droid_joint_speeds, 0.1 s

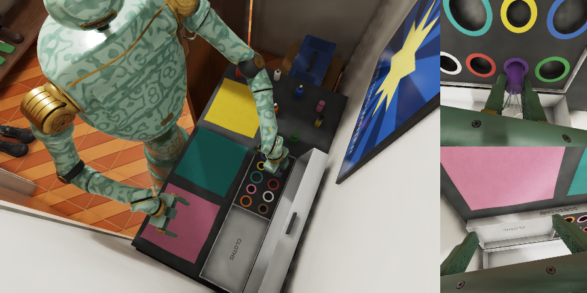R joints -7 21 -13 116 46 -88 24, 379 -218 162, 44 18 -88, -38 92 0, 110. L joints 49 20 -80 54 60 -59 68, 534 195 67, 32 3 -95, -9 100 0, 23. Torso joints 573. Base. Camera 635 -207 1299, -27 24 -93, 75 66 -5

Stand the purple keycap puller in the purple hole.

[0.00, 0.00, 0.00, 0.00, 0.00, 0.00, 0.00, 0.00, -0.03, -0.04, 0.00, -0.12, -0.02, 0.09, -0.08, 0.82, 0.000, 0.000, 0.000, 0.00]
